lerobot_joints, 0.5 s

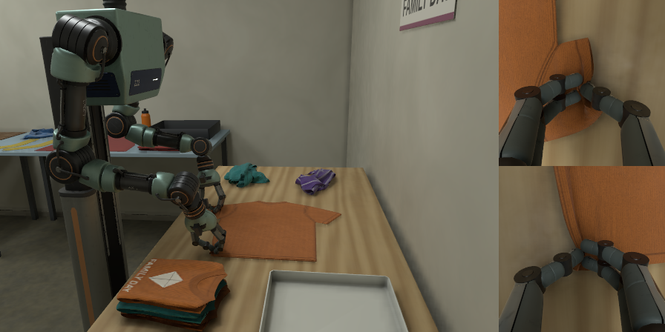R joints -22 -4 105 18 -72 -8, 336 -133 18, 21 36 -91, 98 0 22, 0, tips 0 -7 142, 12 7 144, -12 7 144. L joints -35 -5 114 13 -69 -9, 266 157 17, 21 -26 -94, -98 0 -22, 0, tips 0 7 142, 12 -7 144, -12 -8 144. Torso joints 856. Base. Camera 608 -1136 565, -15 95 -28, 99 15 -3
{"right_j1.pos": -22.0, "right_j2.pos": -4.4, "right_j3.pos": 105.3, "right_j4.pos": 18.5, "right_j5.pos": -72.3, "right_j6.pos": -8.2, "right_grip.pos": 0, "right_thumb_x.pos": 0.0, "right_thumb_y.pos": -6.5, "right_thumb_z.pos": 142.1, "right_index_x.pos": 11.5, "right_index_y.pos": 6.6, "right_index_z.pos": 143.7, "right_middle_x.pos": -11.5, "right_middle_y.pos": 6.9, "right_middle_z.pos": 143.9, "left_j1.pos": -34.6, "left_j2.pos": -5.0, "left_j3.pos": 114.2, "left_j4.pos": 12.7, "left_j5.pos": -68.6, "left_j6.pos": -8.7, "left_grip.pos": 0, "left_thumb_x.pos": 0.0, "left_thumb_y.pos": 6.7, "left_thumb_z.pos": 141.7, "left_index_x.pos": 11.5, "left_index_y.pos": -7.3, "left_index_z.pos": 144.0, "left_middle_x.pos": -11.5, "left_middle_y.pos": -7.6, "left_middle_z.pos": 144.1, "t1.pos": 855.7, "forward.pos": 0.0, "left.pos": 0.0, "turn_left.pos": 0.0}

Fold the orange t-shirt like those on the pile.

{"right_j1.pos": -21.8, "right_j2.pos": -4.3, "right_j3.pos": 105.2, "right_j4.pos": 18.5, "right_j5.pos": -72.4, "right_j6.pos": -8.1, "right_grip.pos": 0, "right_thumb_x.pos": 0.0, "right_thumb_y.pos": 5.8, "right_thumb_z.pos": 136.3, "right_index_x.pos": 11.5, "right_index_y.pos": -3.0, "right_index_z.pos": 140.2, "right_middle_x.pos": -11.5, "right_middle_y.pos": -3.7, "right_middle_z.pos": 139.8, "left_j1.pos": -34.2, "left_j2.pos": -4.8, "left_j3.pos": 113.9, "left_j4.pos": 12.8, "left_j5.pos": -68.6, "left_j6.pos": -8.6, "left_grip.pos": 0, "left_thumb_x.pos": 0.0, "left_thumb_y.pos": 2.9, "left_thumb_z.pos": 140.9, "left_index_x.pos": 11.5, "left_index_y.pos": -3.5, "left_index_z.pos": 143.0, "left_middle_x.pos": -11.5, "left_middle_y.pos": -3.2, "left_middle_z.pos": 143.1, "t1.pos": 855.5, "forward.pos": 0.0, "left.pos": 0.1, "turn_left.pos": 0.0}
